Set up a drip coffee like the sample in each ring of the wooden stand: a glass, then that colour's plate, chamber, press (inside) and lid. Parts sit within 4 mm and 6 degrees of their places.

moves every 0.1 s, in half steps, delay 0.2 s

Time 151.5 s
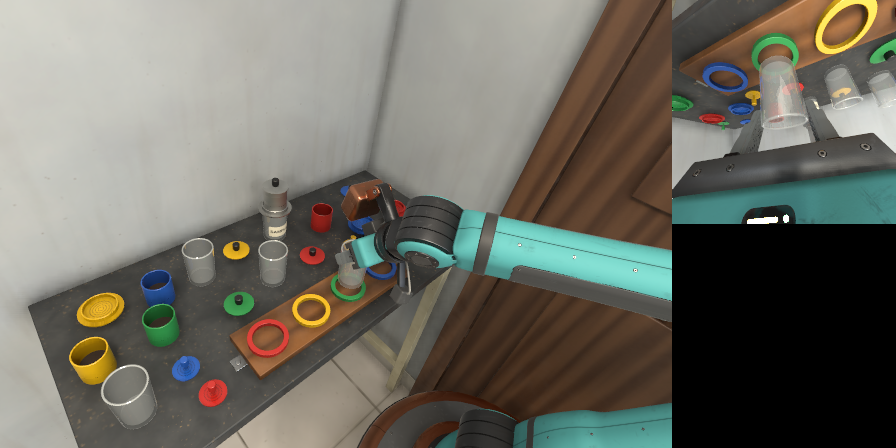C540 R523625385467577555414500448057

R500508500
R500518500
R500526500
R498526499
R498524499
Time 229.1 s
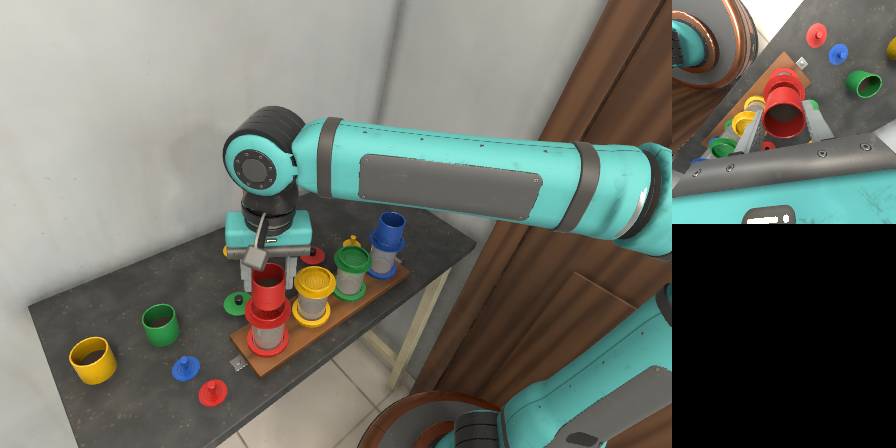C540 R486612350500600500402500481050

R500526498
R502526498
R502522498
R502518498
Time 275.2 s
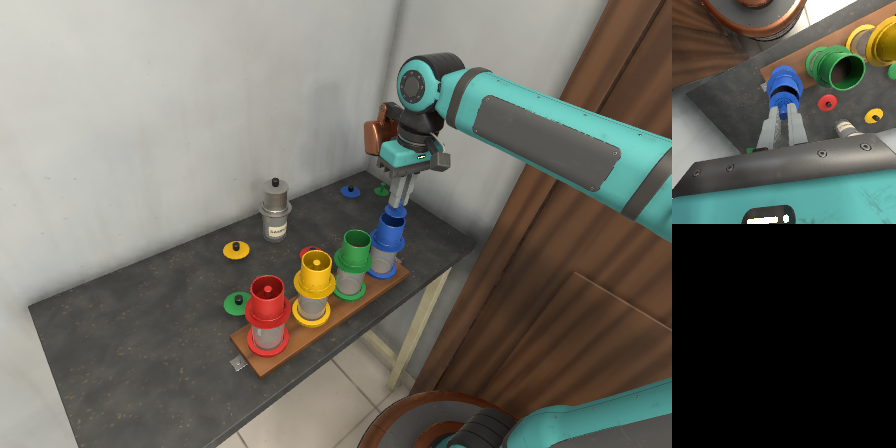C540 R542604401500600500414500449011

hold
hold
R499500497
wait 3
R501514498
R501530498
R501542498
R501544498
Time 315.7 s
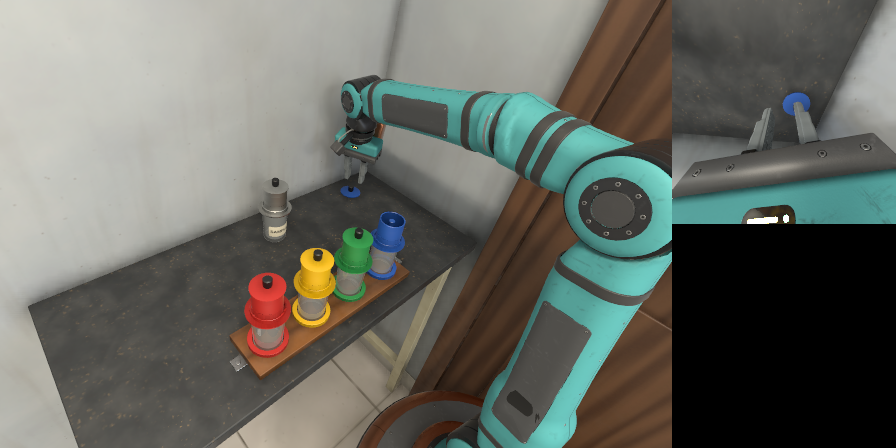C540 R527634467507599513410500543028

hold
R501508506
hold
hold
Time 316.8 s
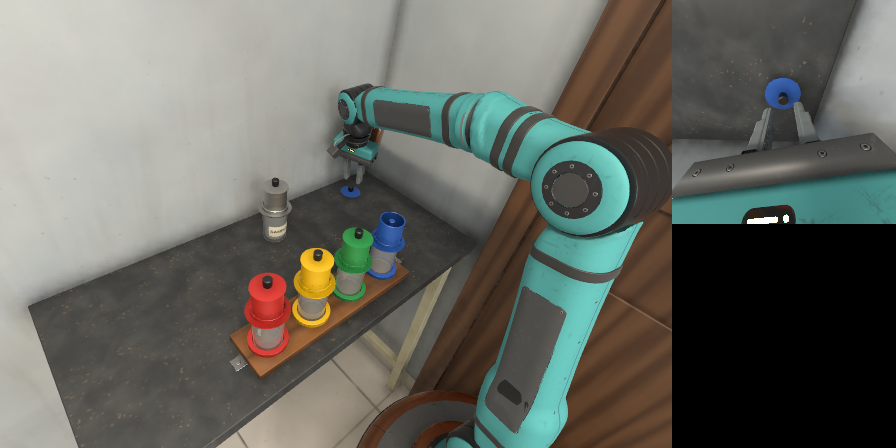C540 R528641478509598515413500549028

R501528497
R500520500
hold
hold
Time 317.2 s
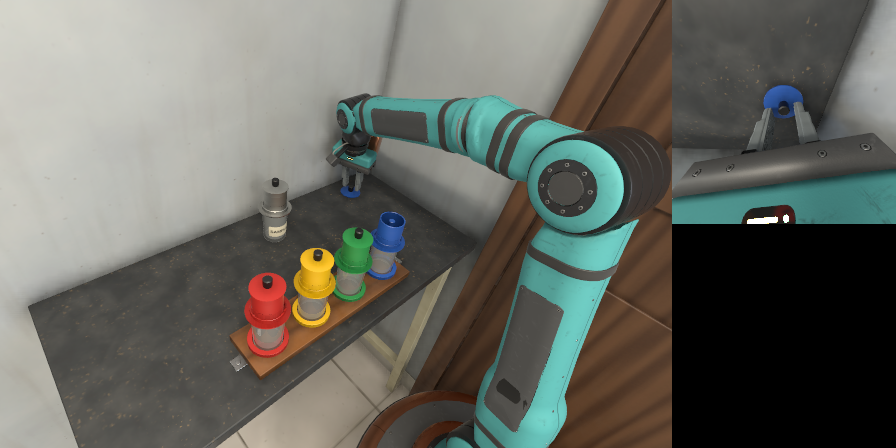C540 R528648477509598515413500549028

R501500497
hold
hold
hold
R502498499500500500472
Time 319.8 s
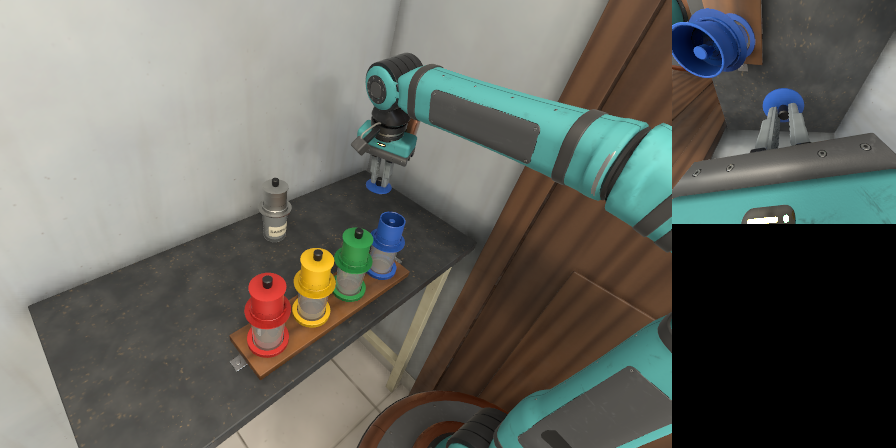C540 R537609426509598516413500549014

R520480400
R515498425
R510510456
hold
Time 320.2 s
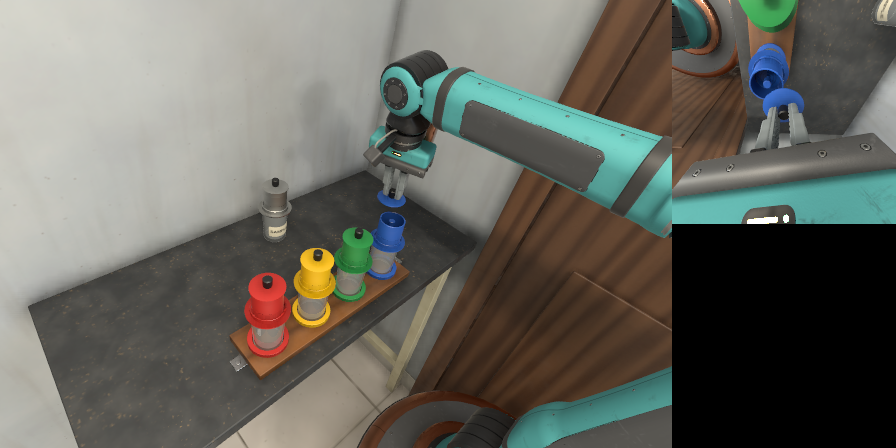C540 R540603408509598516413500549014

hold
hold
R501498497
hold
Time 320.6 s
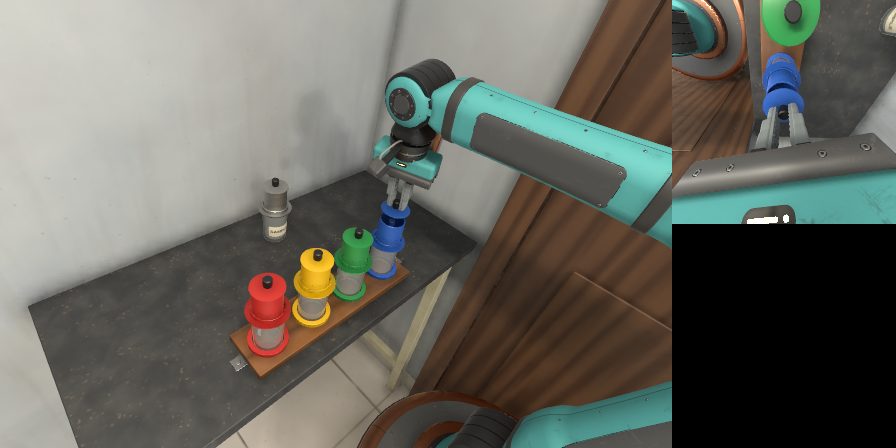C540 R542605401509598515413500549014

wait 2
R502508499
R502518499
R502524499
R502522499
R502520499
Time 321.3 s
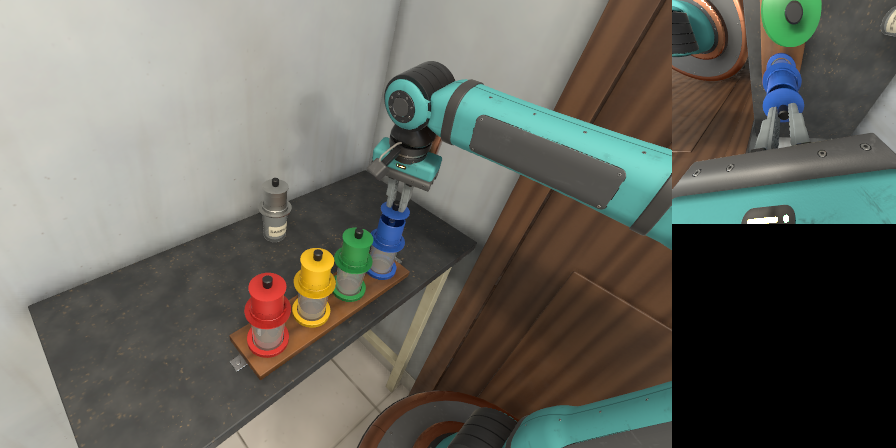C540 R542606401509598515413500549014

R501516497
R501512497
R501508497
hold
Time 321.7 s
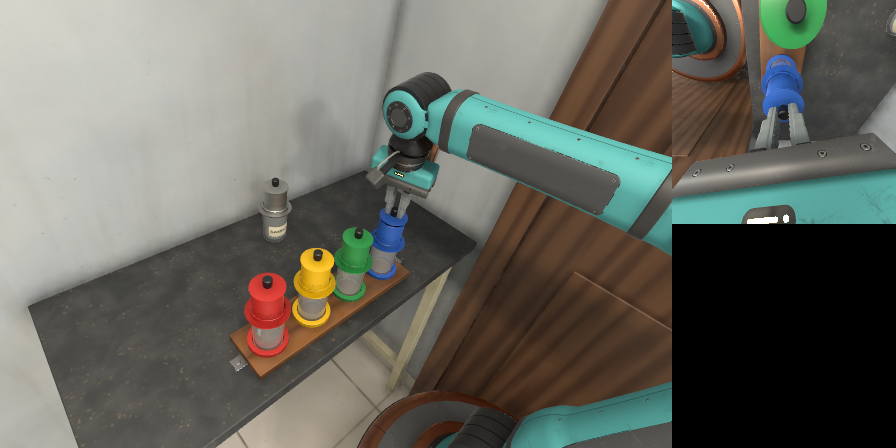C540 R542610401509598515413500549014

hold
hold
hold
R502498499500500500540
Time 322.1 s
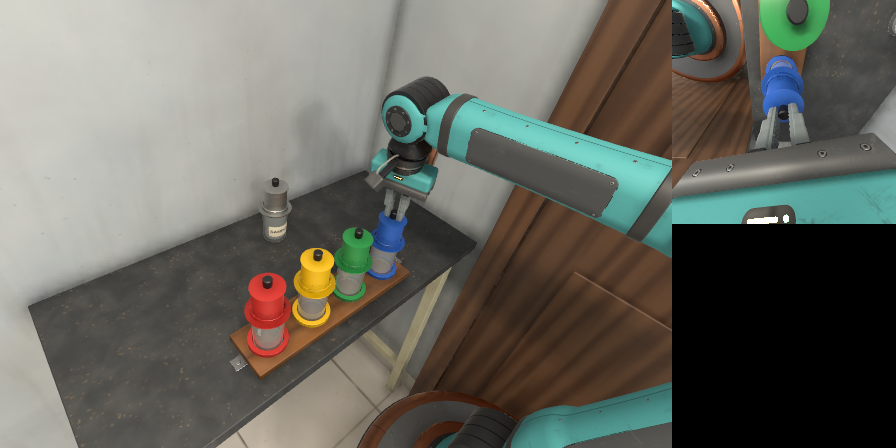C540 R542611401509598515413500549014

R502498499500500500540
R502498499500500500540
R501498497500500500536
hold
hold
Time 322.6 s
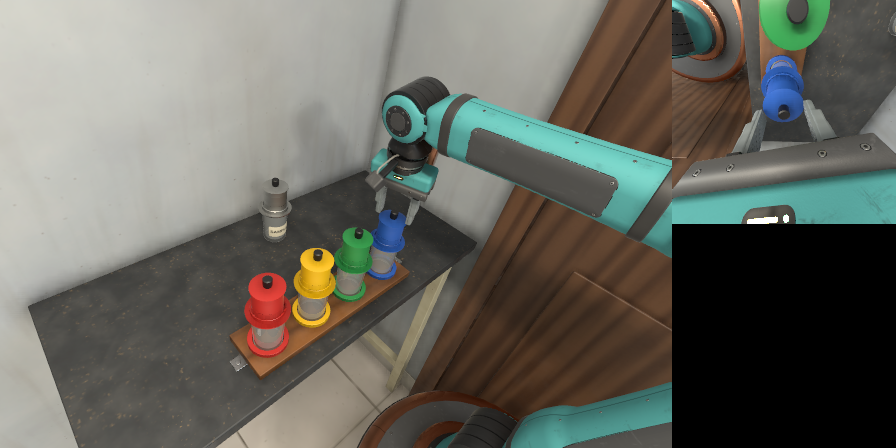C540 R542611401509598515413500549054

hold
hold
hold
hold
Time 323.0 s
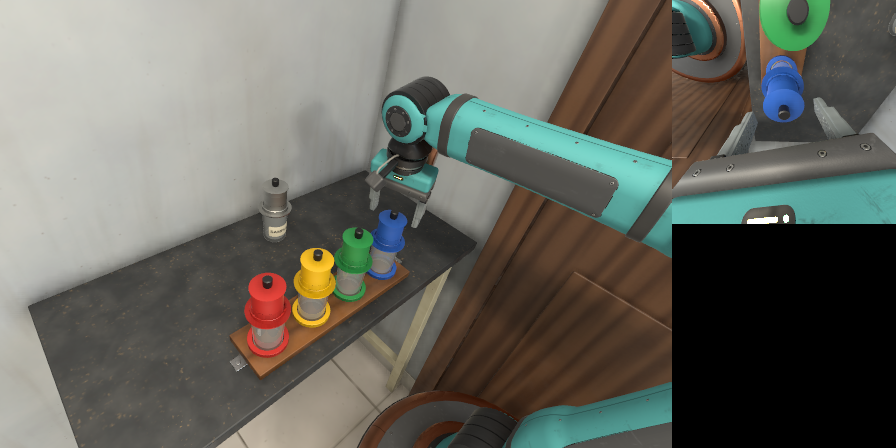C540 R542611401509598515413500549080

R502488499
R502466499
R500438496
R499414489
R495402478
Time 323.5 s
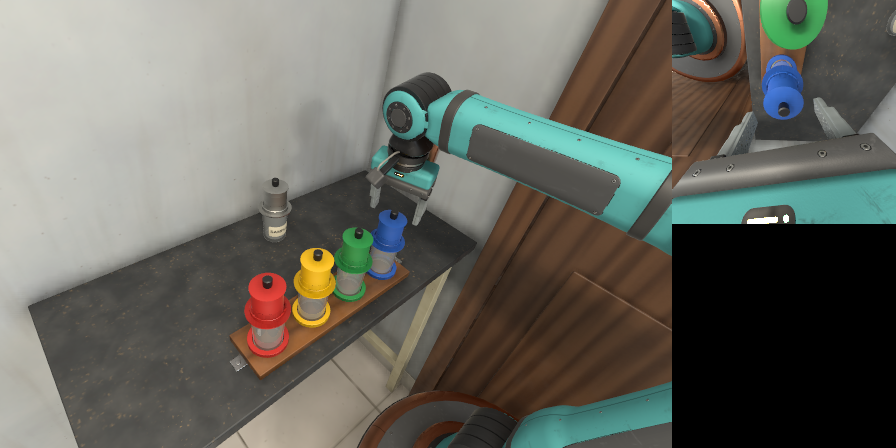C540 R542608401509598515413500549080

R490400466
R487404452
R483408441
R484418438
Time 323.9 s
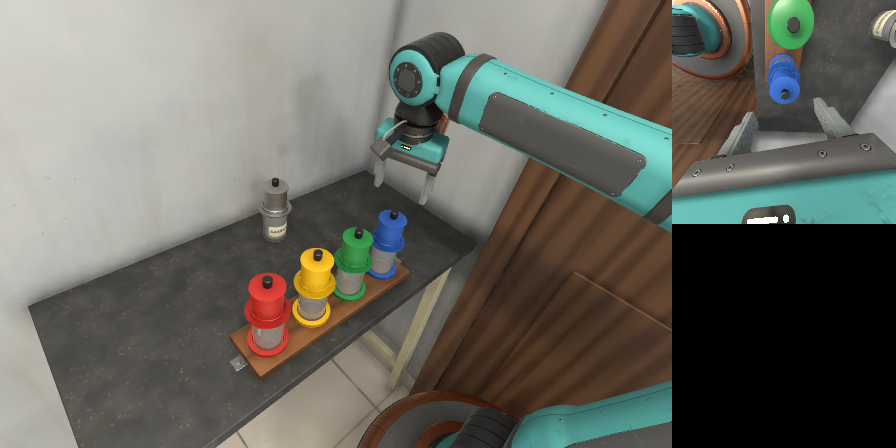C540 R541593397509598515413500549080

R485434444
R489456460
R494474476
hold
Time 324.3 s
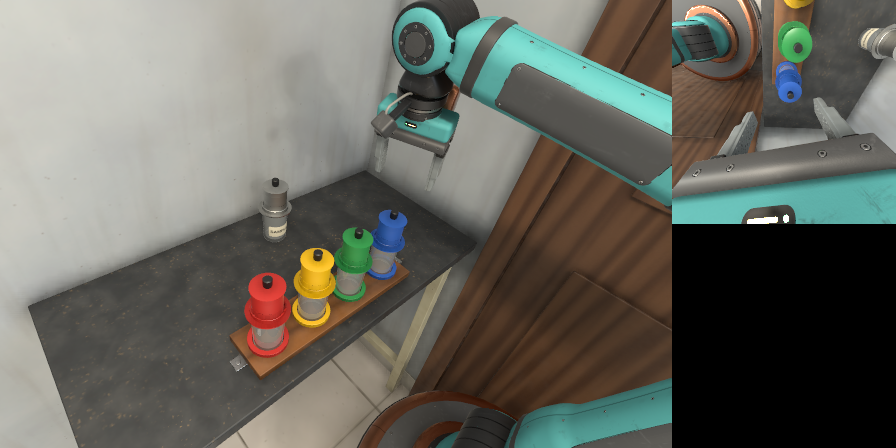C540 R538580388509598515413500549080

hold
hold
hold
hold
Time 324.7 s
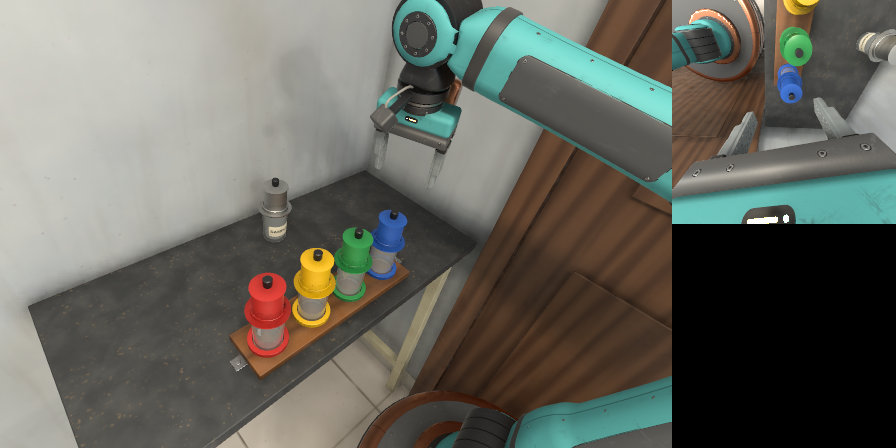C540 R537578386509598515413500549080

hold
hold
hold
hold
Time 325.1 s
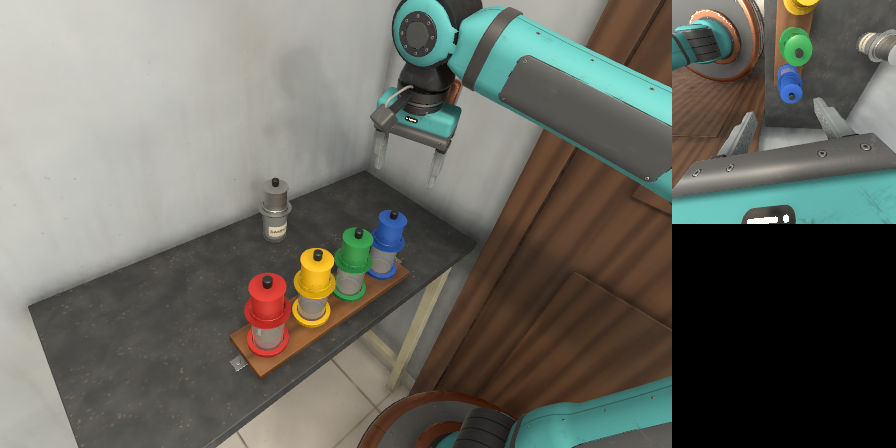C540 R537579387509598515413500549080

hold
hold
hold
hold
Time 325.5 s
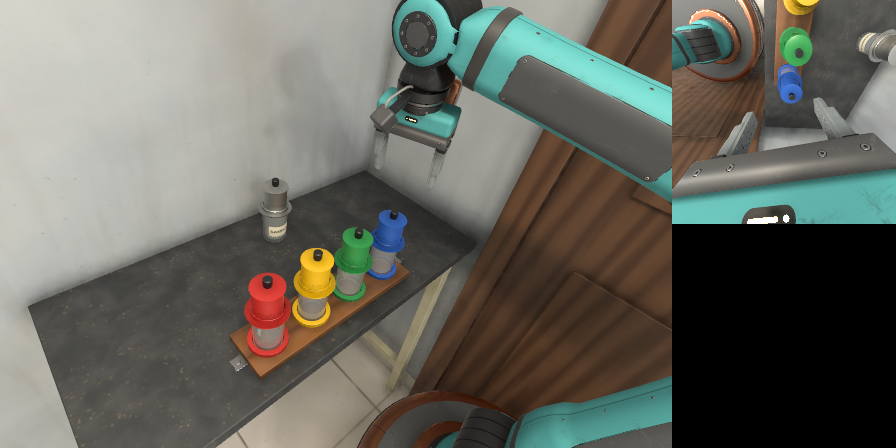C540 R537579387509598515413500549080

done
